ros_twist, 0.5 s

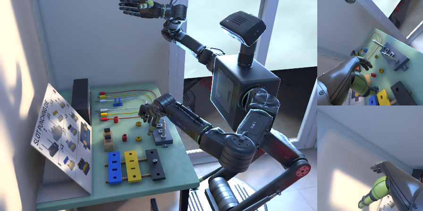R 468 -205 565, 84 51 17, 51 -86 2, 96, tips 15 -12 123, 21 106 124, 4 106 125, -13 107 122, -28 104 102. L 450 69 136, 29 -13 -95, 5 99 -13, 59, tips 15 -9 124, 24 -84 126, 6 -84 125, -10 -40 66, -21 -39 60. Camera 608 1001 815, -18 -83 -52, -98 21 0

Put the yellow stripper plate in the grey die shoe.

right_twist: {linear: {x: 0.001, y: 0.000, z: 0.000}, angular: {x: 0.00, y: 0.00, z: 0.00}}
right_gripper: {position: 0.096}
right_thumb: {thumb_x: 0.000, thumb_y: 0.000, thumb_z: 0.000}
right_index: {index_x: 0.000, index_y: 0.000, index_z: 0.000}
right_middle: {middle_x: 0.000, middle_y: 0.000, middle_z: 0.000}
right_ring: {ring_x: 0.000, ring_y: 0.000, ring_z: 0.000}
right_little: {little_x: 0.000, little_y: 0.000, little_z: 0.000}
left_twist: {linear: {x: 0.068, y: 0.078, z: -0.032}, angular: {x: -0.22, y: 0.18, z: 1.29}}
left_gripper: {position: 0.060}
left_thumb: {thumb_x: 0.000, thumb_y: 0.000, thumb_z: 0.000}
left_index: {index_x: 0.000, index_y: 0.000, index_z: 0.000}
left_middle: {middle_x: 0.000, middle_y: 0.000, middle_z: 0.000}
left_ring: {ring_x: 0.000, ring_y: 0.000, ring_z: 0.000}
left_little: {little_x: 0.000, little_y: 0.000, little_z: 0.000}
